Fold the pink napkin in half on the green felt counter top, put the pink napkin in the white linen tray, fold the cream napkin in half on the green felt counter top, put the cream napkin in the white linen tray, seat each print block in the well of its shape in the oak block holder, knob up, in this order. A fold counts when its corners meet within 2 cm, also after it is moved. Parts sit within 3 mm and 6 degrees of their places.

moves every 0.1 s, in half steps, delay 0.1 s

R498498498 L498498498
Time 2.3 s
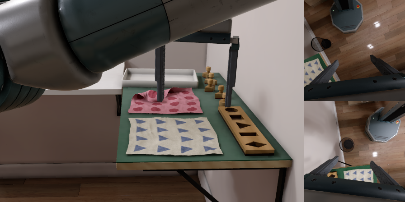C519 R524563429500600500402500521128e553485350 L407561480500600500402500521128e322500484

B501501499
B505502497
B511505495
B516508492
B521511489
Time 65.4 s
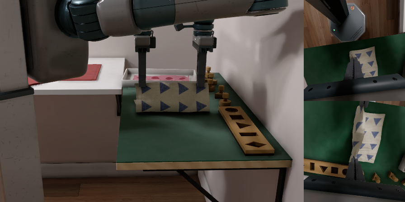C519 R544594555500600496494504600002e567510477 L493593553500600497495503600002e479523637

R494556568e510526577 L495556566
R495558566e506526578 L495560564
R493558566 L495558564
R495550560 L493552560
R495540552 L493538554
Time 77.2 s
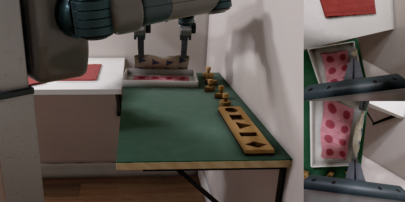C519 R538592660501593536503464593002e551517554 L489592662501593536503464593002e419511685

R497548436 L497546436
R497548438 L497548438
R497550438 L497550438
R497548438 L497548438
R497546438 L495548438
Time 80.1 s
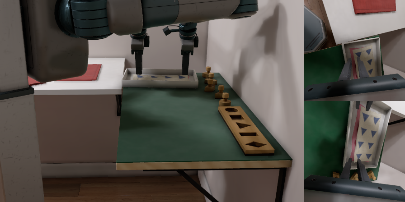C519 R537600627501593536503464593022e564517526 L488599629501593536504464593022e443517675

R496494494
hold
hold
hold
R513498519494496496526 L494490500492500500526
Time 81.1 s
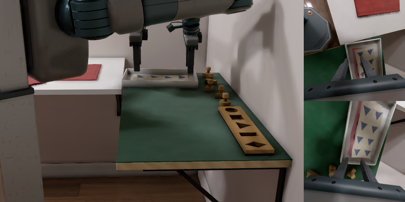C519 R544599635505596528494472596048e560514536 L486594628501597526504474597048e437515678

R575498600477480473500 L480466501472498501500
R575498600479480473500 L482466501474500501500
R569498592481480473500 L484468501478500501500
R562496583485482475500 L484470501482500501500
R552496571487486479500 L484472501486500501500
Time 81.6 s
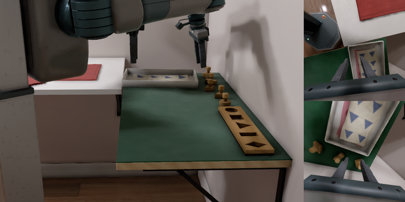C519 R560599656518597514477490597048e544518563 L482587629500600506504494600048e423515685

R543496556493490484500 L488474501
R536496546495494488500 L488476503e480488505
R524498529 L492482502e490488501
R513498513500498494500
hold
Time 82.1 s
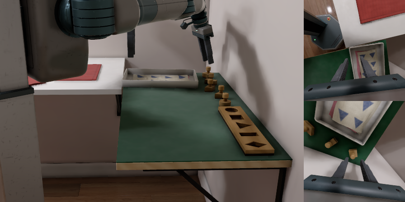C519 R568599669526596509469500595048e522526582 L479582630500600500504500600048e417513686

hold
hold
L498498498
hold
R496496494500500500500
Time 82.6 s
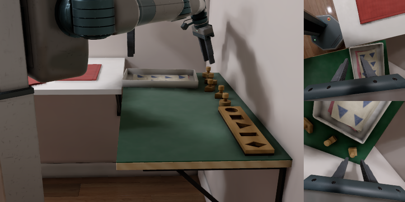C519 R570599669528596509469500595048e521526583 L479582630500600500504500600048e417513686

R497508488
R495526476
R495544472
R495556478
R497548488
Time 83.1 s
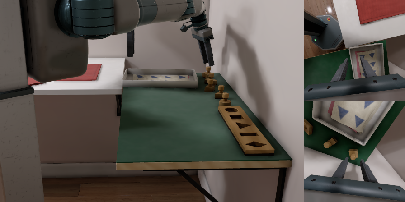C519 R569602667528596509469500595048e526526580 L479582630500600500504500600048e417513686

R496530494
R496510496
hold
hold
hold
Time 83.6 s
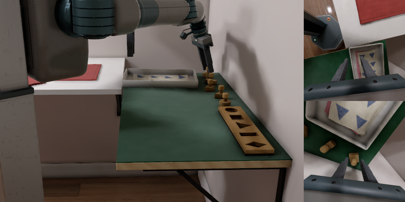C519 R569609667528596509469500595048e527530579 L479582630500600500504500600048e417513686

hold
hold
R498496494
R498496492
hold
hold
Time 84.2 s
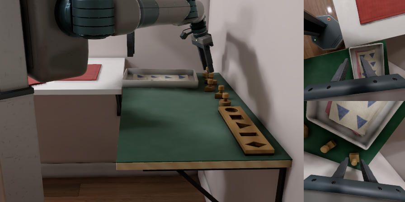C519 R569609666528596509469500595048e527529579 L479582630500600500504500600048e417513686

R498498494
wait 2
R498498494500500500460
R498496494500500500460
R498496496500500500460
R500496496500500500479
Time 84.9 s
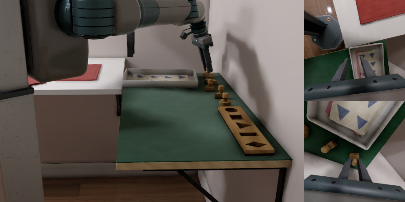C519 R569609666528596509469500595020e528529578 L479582630500600500504500600048e417513686

R498498496
hold
hold
hold
R500490496
R498464496
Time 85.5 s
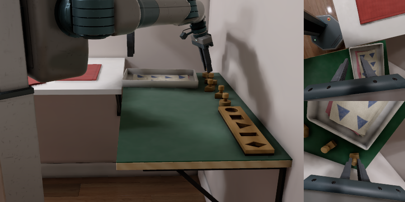C519 R569609666528596509469500595020e527529578 L479582630500600500504500600048e417513686

R499434490
R500408470500502500500
R501400442500506500500
R503422408500510500500
R504452382500514500500e590428395
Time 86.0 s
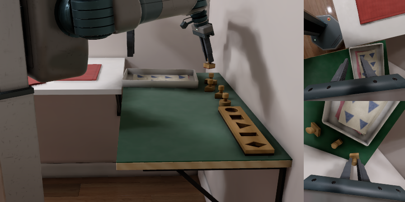C519 R569594661529595509470500596020e533520573 L479582630500600500504500600048e417513686

R505480362500516502500
R506492354500518502500
R504498350498518502500
R504500350498520502500
R506500352498520502500
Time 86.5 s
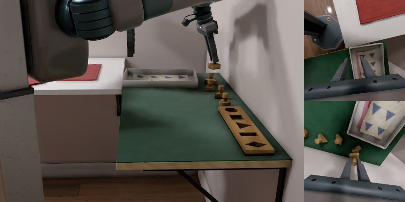C519 R570590634530595506481500598020e552506549 L479582630500600500504500600048e416513686

R506500352498520502500
R506500352498518502500
R504500352498518502500
R506500352500520502500e530486383
R506500352500520502500
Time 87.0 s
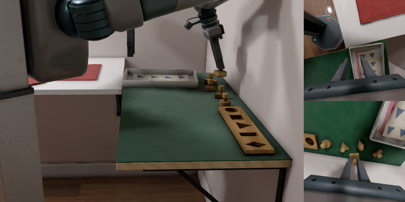C519 R571590604530595502495500600020e562502524 L479582630500600500504500600048e417513686

R506500352498520502500
R504500354498518500500
R504500354498518500500
R504498354498518500500e505502376
R504498354498520502500e499506372
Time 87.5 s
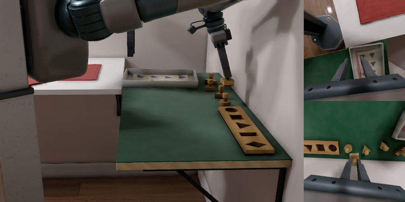C519 R572590574530595498508499600020e567500498 L479582630500600500504500600048e417513686

R506498354498520500500e493510371
R504500356498516500500e485514367
R503502358498512500500
R503514364
R502530378500504500500
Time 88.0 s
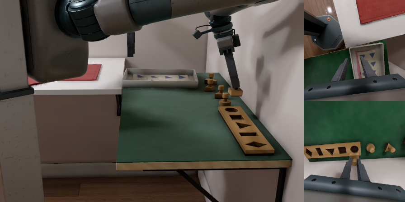C519 R574591543529595494519500598020e564502469 L479582629500600500504500600048e417513686

R501548410
R499556446
R499542478
R498522494
hold
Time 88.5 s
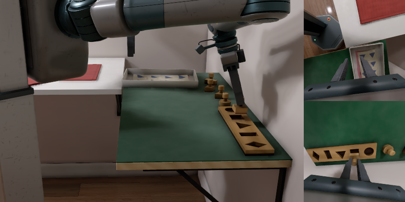C519 R574600529529596494520500598020e561511452 L479582629500600500504500600048e417513686

hold
hold
hold
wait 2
R498498504
R498498506
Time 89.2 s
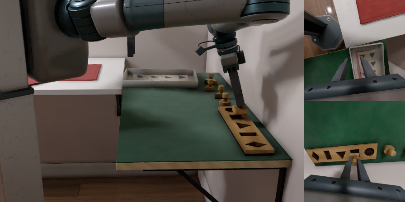C519 R574600529529596494520500598020e561511452 L479582629500600500504500600048e417513686

hold
hold
hold
hold
R492508500
R486518499
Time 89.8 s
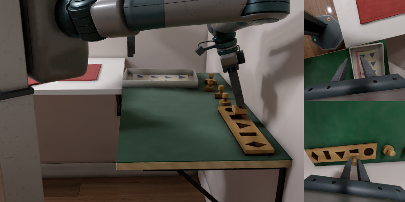C519 R574600529529595494520500598020e561511452 L479582629500600500504500600048e417513686

R486526499
R490524499
R494522500
R496520500
hold
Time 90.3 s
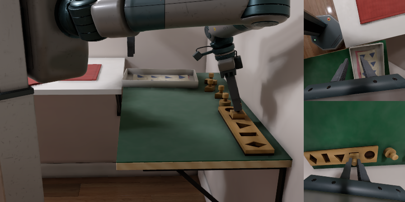C519 R573605529529595494520500598020e562513454 L479582629500600500504500600048e417513686

R500508502500502500500
hold
hold
hold
R498502502500500500528
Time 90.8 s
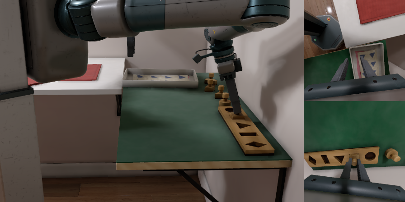C519 R572607529529595493521501598020e562514454 L479582629500600500504500600048e417513686

hold
hold
R498496500
hold
hold
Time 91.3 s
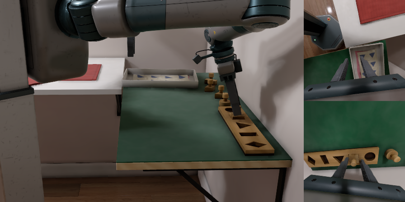C519 R572607529529595493521501598048e562514455 L479582630500600500504500600048e417513686

R498482500
R498454502
R499434524
R497432560500502500500
R497448598500504500500
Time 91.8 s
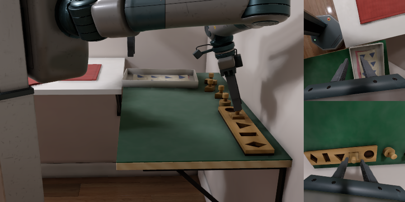C519 R572602530529595493521500598048e562512454 L479582629500600500504500600048e417513686

R497472624500506500500e531460638
R497488636500506500500
R497498640500506500500
R497500642502506500500
R495502642502506500500
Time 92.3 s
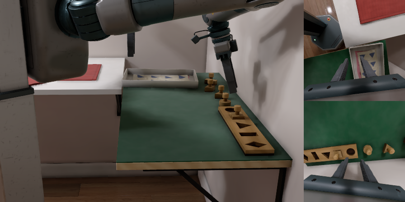C519 R573596554529596492524501597048e567504480 L479582630500600500504500600048e417513686

R497504642502506500500
R497508638502506500500
R497510626e485510629
R496510606502502498500
R498506574
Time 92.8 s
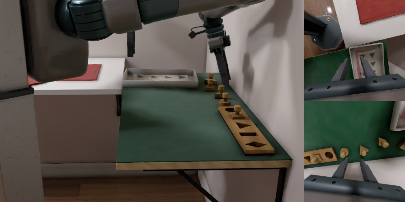C519 R573597583527596491529501596048e567506510 L479582630500600500504500600048e417513686

R498502540
hold
hold
hold
hold
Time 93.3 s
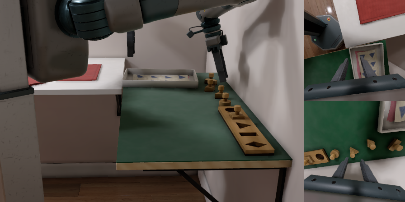C519 R572598593528596491529500596048e565506519 L479582630500600500504500600048e417513686

hold
hold
R498498496
R500498496
hold
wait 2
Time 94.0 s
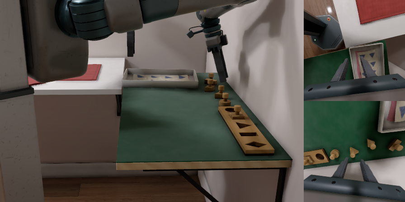C519 R573598593528596491529500596048e565506519 L479582630500600500504500600048e417513686

R490518491500502500500
R483538487
R483556485
R490558491
R496544496
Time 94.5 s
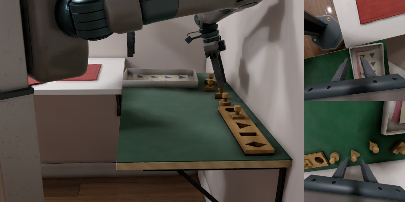C519 R571605591528596491530500595048e565509519 L479582630500600500504500600048e417513686

hold
hold
hold
hold
R498498498500500500460
R498498498500500500460
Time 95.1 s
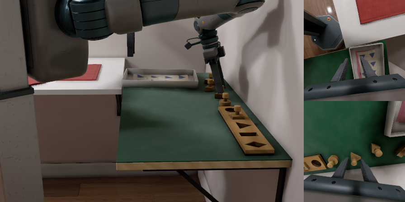C519 R571609591528596491530500595048e566512519 L479582630500600500504500600048e417513686

R498498498500500500467
hold
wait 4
R500482498
R500452498
R499420486500494500500
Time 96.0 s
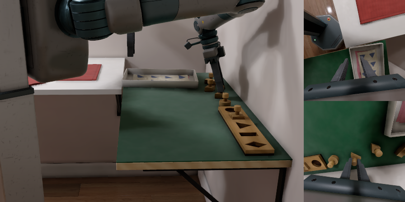C519 R571609591528596491530500595020e566512519 L479582630500600500504500600048e417513686

R500400460500484500500
R502410426500474500500e507448406
R504438392500468500500e509462376
R505470370498464500500
R503488360498462500500
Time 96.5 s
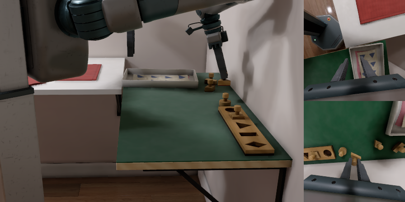C519 R571592581529595495518500598020e567502505 L479582630500600500504500600048e417513686

R503496358498462502500
R501498358498462502500
R502498356498462500500
R502498356498462500500e459534324
R502498356498462500500e445542325
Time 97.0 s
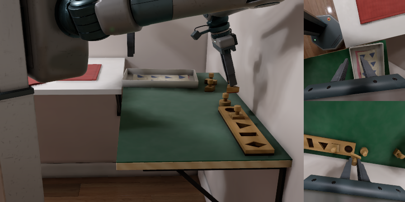C519 R572591552529596503490500600020e565505469 L479582629500600500504500600048e417513686

R503498358500462500500e429552326
R501508362500468500500
R501520368500476500500
R500538390498486500500
R500554426
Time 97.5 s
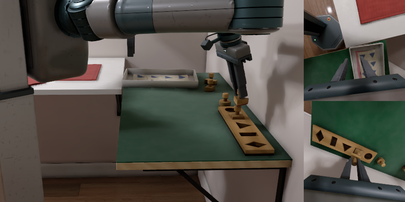C519 R573592522528596511466499594020e550517431 L479582629500600500504500600048e417513686

R500552462
R499534486
hold
hold
hold
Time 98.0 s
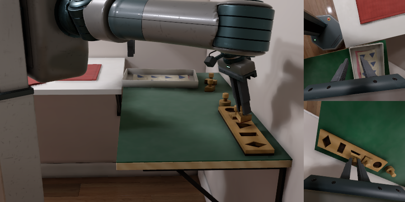C519 R573601513527596510463500593020e544523423 L479582630500600500504500600048e417513686

hold
R498498502
R498506502
R500520500500498498500
R500532500
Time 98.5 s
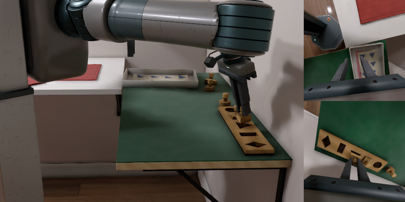C519 R573602513527596511463500593020e544523423 L479582629500600500504500600048e417513686

R498534498
R498526500
R498516500502500500500
hold
hold
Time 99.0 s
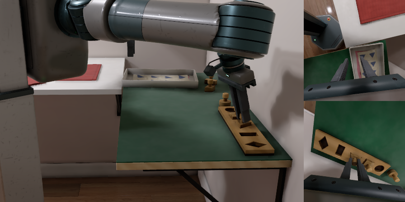C519 R573607512528595511462500593020e544524423 L479582629500600500504500600048e417513686

hold
hold
R498502502500500500528
hold
hold
hold
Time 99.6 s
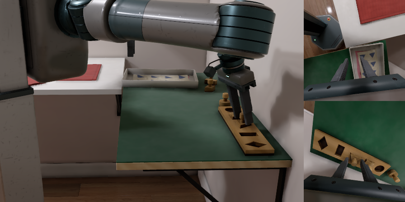C519 R574608513528595511462500593048e544524423 L479582629500600500504500600048e417513686

hold
hold
R498484500
R498458500
R497436518500502500500
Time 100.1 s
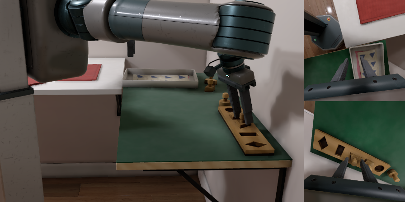C519 R573607513528595511462500593048e544524423 L479582629500600500504500600048e417513686

R495428548500510500500
R494442582500516500500
R494466608500520500500
R496486622500522500500
R493496628500522500500
